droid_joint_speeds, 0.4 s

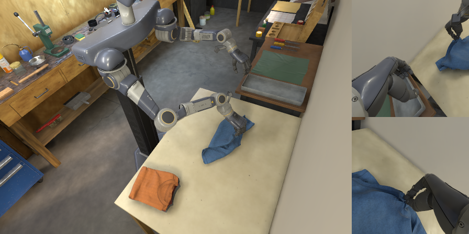R joints 1 59 -83 59 21 -62 72, 603 43 898, 5 0 -100, 100 -1 5, 0, tips 13 40 124, 21 48 125, 8 51 125, -12 47 121, -28 49 109. L joints 91 60 -83 104 70 -54 -11, 486 350 1043, 20 -6 -98, -93 29 -21, 42, tips 15 -18 124, 21 -75 125, 4 -76 125, -13 -76 122, -27 -78 109. Torso joints 679. Base. Camera 759 -703 1859, -40 53 -75, 85 51 -10

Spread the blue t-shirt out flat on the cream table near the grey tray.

[0.13, -0.03, -0.04, 0.27, -0.13, -0.13, 0.09, 1.00, 0.000, 0.000, 0.000, 0.000, 0.000, 0.000, 0.000, 0.000, 0.000, 0.000, 0.000, 0.000, 0.000, 0.000, 0.000, 0.00, 0.00, 0.00, 0.00, 0.00, 0.00, 0.00, 0.56, 0.000, 0.000, 0.000, 0.000, 0.000, 0.000, 0.000, 0.000, 0.000, 0.000, 0.000, 0.000, 0.000, 0.000, 0.000, 0.000, 0.000, 0.000, 0.000]
